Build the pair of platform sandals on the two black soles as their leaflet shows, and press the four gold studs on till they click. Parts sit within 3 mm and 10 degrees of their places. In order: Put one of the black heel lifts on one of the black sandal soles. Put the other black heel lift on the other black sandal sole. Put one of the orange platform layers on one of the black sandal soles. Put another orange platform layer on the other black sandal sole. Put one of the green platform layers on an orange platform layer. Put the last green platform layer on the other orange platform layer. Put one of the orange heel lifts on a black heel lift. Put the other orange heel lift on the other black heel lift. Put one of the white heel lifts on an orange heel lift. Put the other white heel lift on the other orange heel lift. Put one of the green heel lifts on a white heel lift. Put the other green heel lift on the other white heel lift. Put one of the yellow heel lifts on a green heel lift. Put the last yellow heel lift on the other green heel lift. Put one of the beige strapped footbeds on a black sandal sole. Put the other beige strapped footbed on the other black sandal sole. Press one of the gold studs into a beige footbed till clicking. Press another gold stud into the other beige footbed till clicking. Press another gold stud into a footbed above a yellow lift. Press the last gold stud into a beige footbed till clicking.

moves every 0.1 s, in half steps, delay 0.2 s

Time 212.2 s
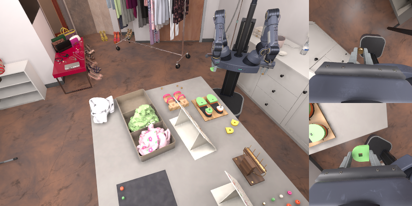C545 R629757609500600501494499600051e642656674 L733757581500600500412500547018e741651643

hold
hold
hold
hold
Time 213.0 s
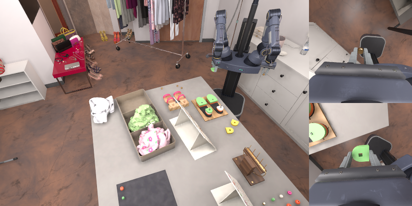C545 R630757608500600500495500600051e644656672 L734757580500600500412500548018e743651641

B545502522
B554502525
B560502528
B564503531
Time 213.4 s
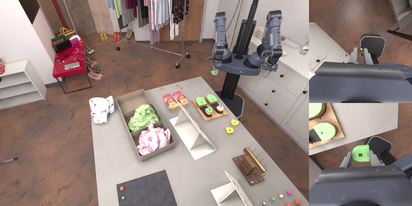C545 R628757593500600500490500600051e639656657 L733757569500600500410500544018e739651630

B566503533
B566503533
B565503531
B560502529
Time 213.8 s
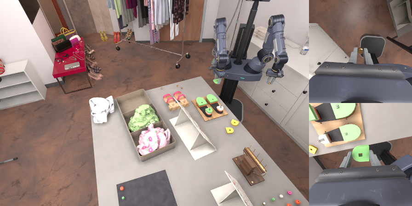C545 R626757564500600501483500598051e631656625 L733757548500600500407500536018e733651607

B555502527
B546501523
B536501517
B524501511
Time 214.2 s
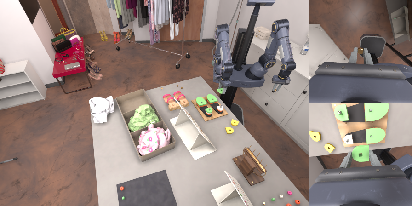C545 R626757532500600501474499596051e626656595 L734757526500600500404500528018e730651586

B512501506
hold
hold
hold
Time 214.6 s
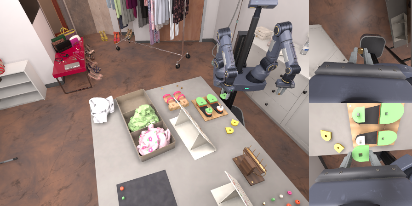C545 R628757515500600501469499595051e625656582 L736757514500600500403500523018e729651577

hold
hold
hold
hold
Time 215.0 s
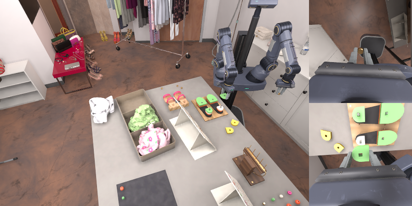C545 R628757516500600501469500595051e625656581 L736757514500600500403500523018e729651576

R501518502
R500540500
R498566499498500501500
R497576497
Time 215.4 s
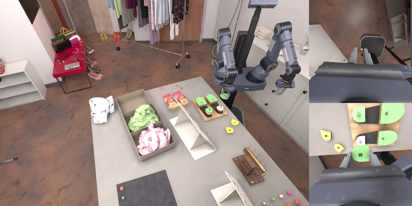C545 R628757516500600500469500595051e625656581 L736757514500600500403500523018e729651576

R498562501498502501500
R500538500
R501518502
hold
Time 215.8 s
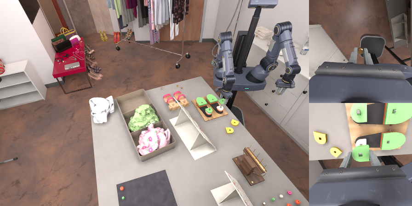C545 R627773515500600500470500595051e626660572 L736757514500600500403500523018e729651576

hold
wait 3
R498498501
hold
hold
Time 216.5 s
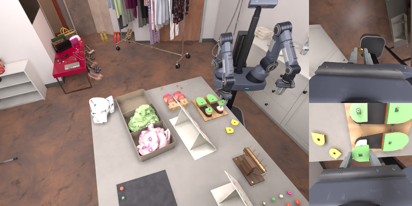C545 R627775515500600500470500595051e626661570 L736757514500600500403500523018e729651576

hold
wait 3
R500510506502500499500
R498520509
R500522506
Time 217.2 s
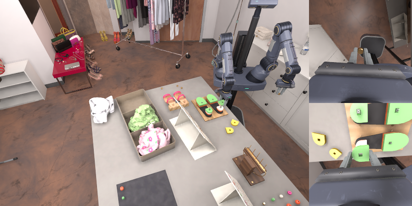C545 R627775515500600500470500595051e626661570 L736757514500600500403500523018e729651576

R501520504
R501520502
R499524502
R499532502
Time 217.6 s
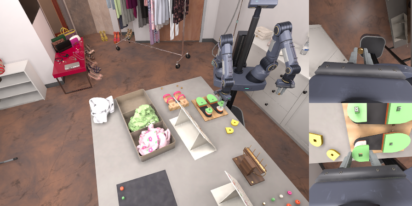C545 R627780516500600501470499595051e626662568 L736757514500600500403500523018e729651576

R501538502
R501534502
R501520504
R501508504
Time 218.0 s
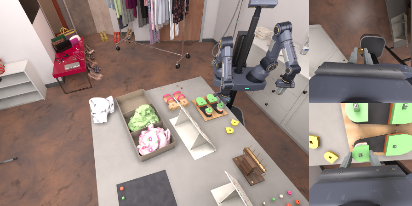C545 R627785516500600500470500595051e626665563 L736757514500600500403500523018e729651576

hold
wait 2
R501500502500498500516
hold
R501500502500500500500
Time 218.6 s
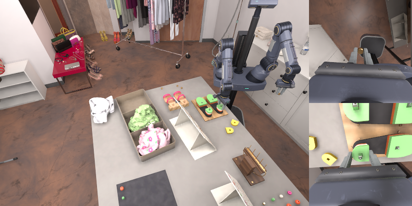C545 R627789516500600500470500595051e627666561 L736757514500600500403500523018e729651576

hold
R501494502
R501480502
R502460499500498500500
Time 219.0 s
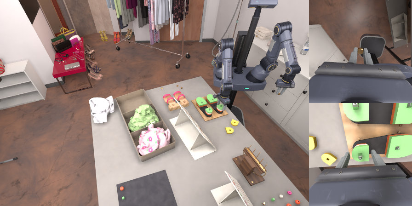C545 R627789516500600500470500595067e627666561 L736757514500600500403500523018e729651576

R514438482500488500500
R529426461500476500513
R550446432500460500500
R563482412500448500500
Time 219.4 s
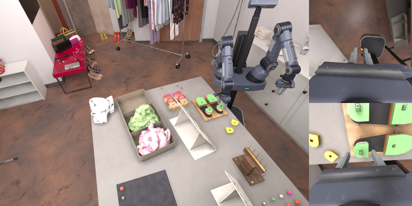C545 R627784515500600501468499595067e627663565 L736757514500600500403500523018e729651576

R569522406500444500500
R562548416500448500500
R550562432499458498500
R536564451498468499500
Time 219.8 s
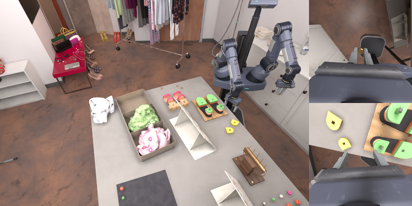C545 R638776500500600501441500581078e631668557 L736757514500600500403500523018e729651576

R524552468498480501500
R516534481498488501500
R506514492
hold
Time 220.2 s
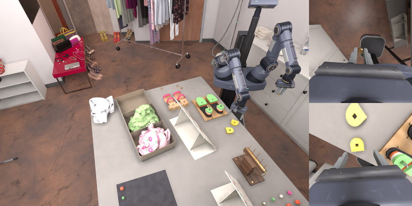C545 R648789486500600501420499560080e635681544 L736757514500600500403500523018e729651576

hold
hold
hold
R500516500
R501536498
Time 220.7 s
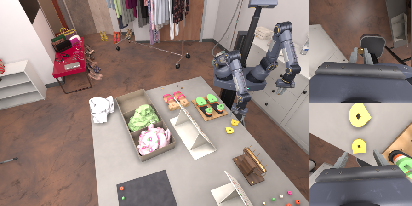C545 R649791484500600500418500558080e635682543 L736757515500600500403500523018e729651576

R501552496
R503556495
R502544499
R501528502498498501460
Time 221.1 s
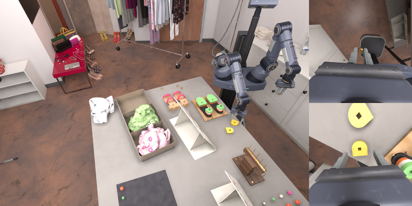C545 R649798484500600500419500558080e636686540 L736757514500600500403500523018e729651576

R499512502498498501460
R499504502500500500460
hold
R501498502
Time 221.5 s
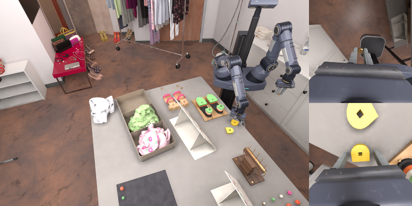C545 R649805483500600500418500557080e637690537 L736757514500600500403500523018e729651576

R501498502500500500460
R501498502500500500460
R501498502500500500490
R501494502499500498490
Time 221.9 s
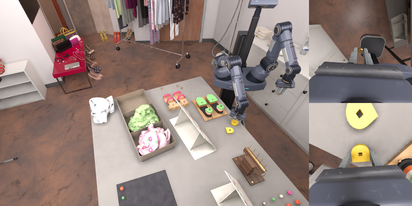C545 R649805483500600500418500558055e637691537 L736757514500600500403500523018e729651576

R499478502499500498490
R495458505500496500500
R487430520500484500500
R475406538500472500500
R463396554500460500500
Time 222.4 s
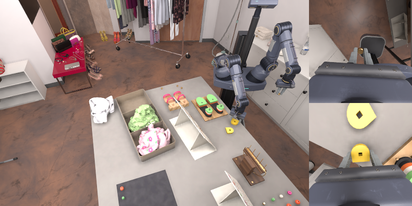C545 R649801484500600500418500557055e636688539 L736757514500600500403500523018e729651576

R456402566501450502500
R443424580500438500500
R436452592502428499500
R434478593502428499500
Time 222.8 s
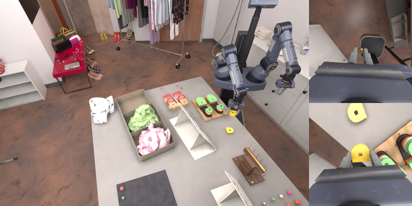C545 R643783492500600500407500537055e627672553 L736757515500600500403500523018e729651576

R444496582501438502500
R458504559501454502500
R477504536500470500500
R490502517
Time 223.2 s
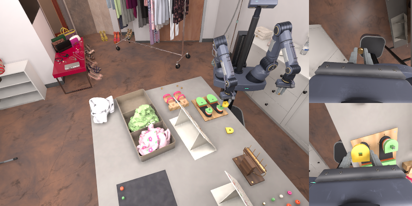C545 R631774510501600500401501488055e615664570 L736757515500600500403500523018e729651576

hold
R499498502501500502500
R501498502
R501498502500500500500
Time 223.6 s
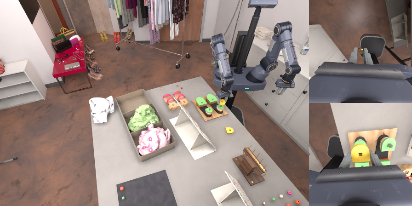C545 R626775516500600500405500470055e613664573 L736757514500600500403500523018e729651576

hold
hold
hold
hold
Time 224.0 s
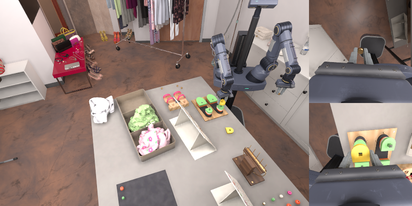C545 R626775517500600500405500470055e613664573 L736757514500600500403500523018e729651576

hold
R501510502
R502520501
R501524502
R501520504
R501518504
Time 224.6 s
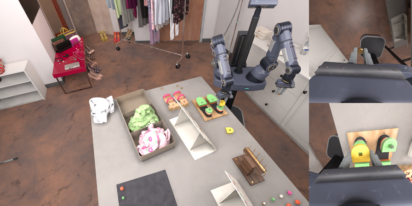C545 R626778516500600500405500470055e613664571 L736757514500600500403500523018e729651576

R501518502
R501518502
R501516502
R501516504
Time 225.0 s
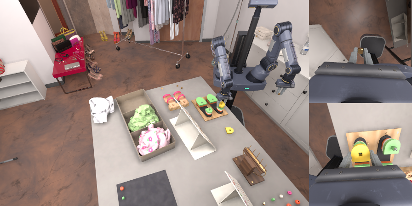C545 R626782517500600500405500470055e613666569 L736757515500600500403500523018e729651576

R501514504
hold
hold
R499500502
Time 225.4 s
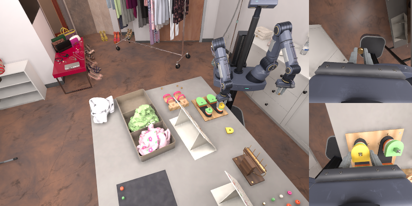C545 R626785516500600500405500470055e613667566 L736757514500600500403500523018e729651576

hold
R499500502500500500515
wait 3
R501498502
hold
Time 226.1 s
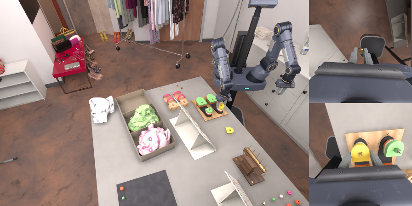C545 R626786517500600500405500470064e613668566 L736757514500600500403500523018e729651576

R502494501
R502476499
R504458493
R509452456500508500500
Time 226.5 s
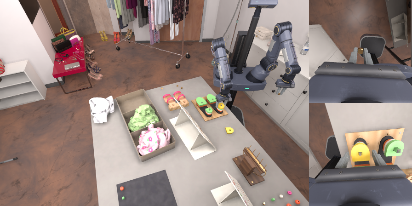C545 R626785517500600500405500470070e613667566 L736757514500600500403500523018e729651576

R512464418500516500511
R517496389502520499500
R518526379502520499500
R519544374500522500500e525582402
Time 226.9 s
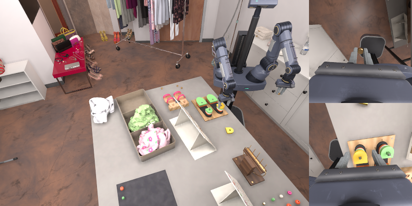C545 R628777505500600500403500477070e614667566 L736757515500600500403500523018e729651576

R517546381498522501500
R516544392498520501500
R514538407498516501500
R510526433498512501500
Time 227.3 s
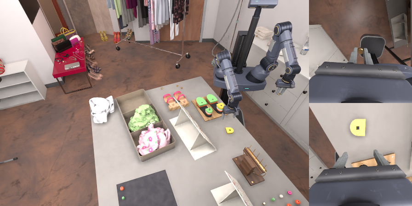C545 R632786479500600501400501493081e620683546 L736757514500600500403500523018e729651576

R505516457498508501500
R503506481
hold
hold
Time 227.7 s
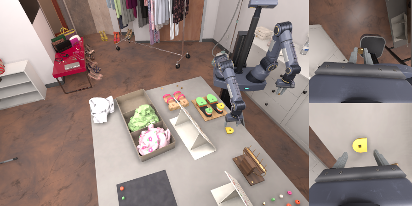C545 R633791466500600501400500500081e625697536 L736757514500600500403500523018e729651576

R499498502
hold
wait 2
R500516500
R501534498
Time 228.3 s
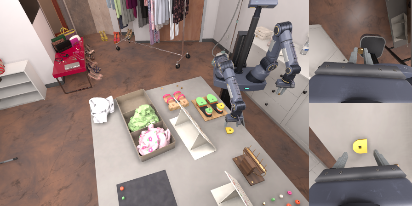C545 R633791465500600500400500500081e625698535 L736757514500600500403500523018e729651576

R501552498
R501556498
R499544498
R500528500499500502460
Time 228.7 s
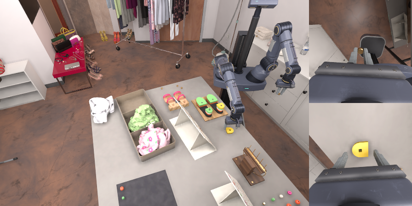C545 R634799465500600501400500500081e626702533 L736757514500600500403500523018e729651576

R501512502499500502460
R503502503500500500460
R501498502500500500460
R501498502500500500460
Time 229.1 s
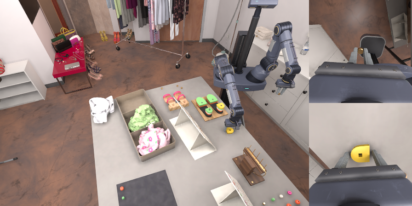C545 R634805464499600500400499501065e626706532 L736757514500600500403500523018e729651576

R501498502500500500490
R501496502500500500490
R499480502500502500490
R496460507498504501500
R482436526498520501500
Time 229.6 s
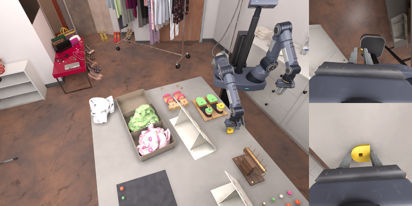C545 R634805464499600501400499501055e626706532 L736757514500600500403500523018e729651576

R465420547500538500500
R451414563501552498500
R442414574502562499500
R436424582502566499500
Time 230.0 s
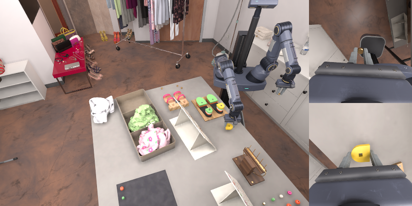C545 R630793469499600500401499515055e624695537 L736757514500600500403500523018e729651576

R435436587500570500500
R430456592500576500500
R428476593502578499500
R432492585502572499500
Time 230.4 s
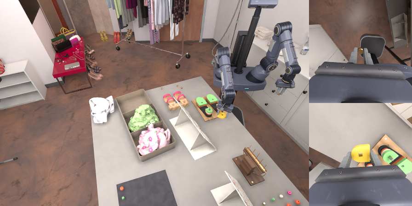C545 R617777486500600499419500559055e619676552 L736757514500600500403500523018e729651576

R442502576502562499500
R461504554500544500500
R476502534500526500500
R490500515501512502500
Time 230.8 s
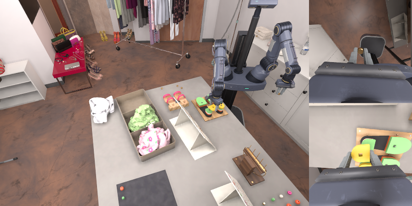C545 R603775503500600500459500591055e616668564 L736757515500600500403500523018e729651576

hold
hold
hold
hold
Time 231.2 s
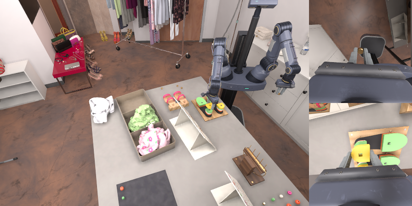C545 R600775507500600500471500596055e615666566 L736757514500600500403500523018e729651576

hold
R502510501499500498500
R504520501
R503522503
R503520503
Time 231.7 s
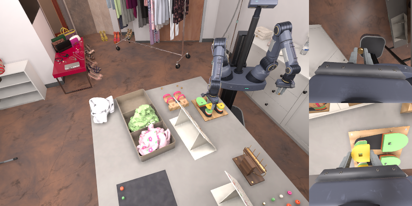C545 R600776507500600500471500596055e615667566 L736757515500600500403500523018e729651576

R501520504
R501518502
R500516500
R502516501
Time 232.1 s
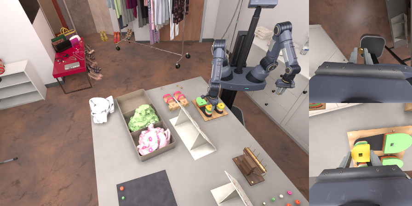C545 R601781508500600500471500596055e615669563 L736757514500600500403500523018e729651576

R502516501
R501512502
R501506502
hold
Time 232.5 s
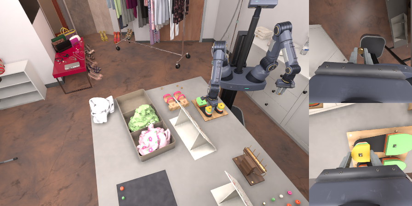C545 R601785507500600500471500596055e614670561 L736757514500600500403500523018e729651576

hold
hold
R501498502500500500516
hold
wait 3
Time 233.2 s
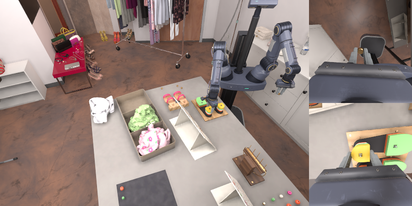C545 R601786507500600500471500596055e614671561 L736757514500600500403500523018e729651576

hold
R501488502
R501468502
R484452519498514501500
